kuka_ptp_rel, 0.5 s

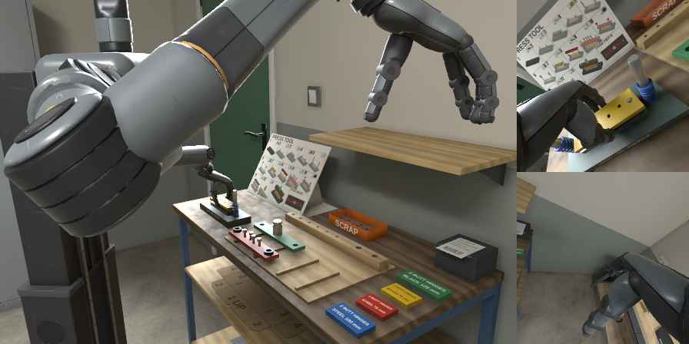R joints 45 72 -12 123 70 -98 48, 544 -266 528, 0 0 -100, 100 0 0, 96, tips 17 -13 122, 29 106 123, 6 107 125, -18 107 121. L joints -42 23 47 92 62 -47 -24, 107 703 61, 1 0 -100, -81 -59 -1, 42, tips 17 -19 123, 26 -77 124, 6 -78 124, -15 -77 121. Torso joints 792. Base. Camera 390 -765 590, -9 96 -27, 100 9 -3

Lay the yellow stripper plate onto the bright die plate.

R: PTP_REL {A1 -0.10, A2 0.05, A3 0.12, A4 0.03, A5 0.05, A6 0.02, A7 -0.03}
L: PTP_REL {A1 -1.92, A2 -0.38, A3 0.99, A4 4.12, A5 -0.49, A6 -1.84, A7 2.54}
L: GRIP(46.3)
L: SET_thumb({thumb_x -3.2, thumb_y 32.2, thumb_z 8.2})
L: SET_index({index_x 1.2, index_y -20.6, index_z 4.1})
L: SET_middle({middle_x 0.0, middle_y -11.0, middle_z 2.1})
L: SET_ring({ring_x -0.2, ring_y -8.2, ring_z 1.0})
